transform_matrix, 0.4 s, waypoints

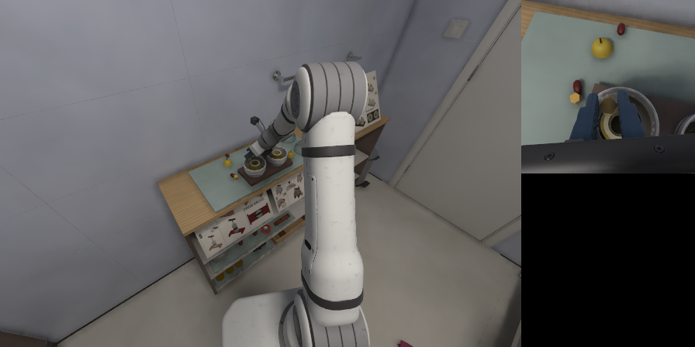R 676 76 926, 43 46 -78, 72 -70 -1, 20. Camera 5 137 1472, 71 -11 -70, -16 -99 0
matrix: 0.551 0.715 0.430 0.676 0.551 -0.699 0.456 0.076 0.627 -0.014 -0.779 0.926; gripper: 0.020

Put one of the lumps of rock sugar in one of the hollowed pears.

matrix: 0.711 0.423 0.562 0.712 0.328 -0.906 0.267 -0.011 0.623 -0.005 -0.783 0.925; gripper: 0.017
